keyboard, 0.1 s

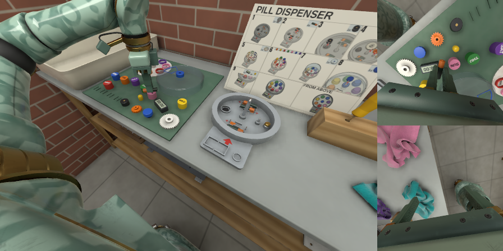R 543 111 -195, 0 100 0, -52 0 -85, 110. L -134 246 379, -1 100 0, -18 0 98, 13. Base. Head 32 50. Camera 329, 0 77 64, 100 0 0

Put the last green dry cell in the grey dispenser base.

L> d22 r1 s8 e4 x3
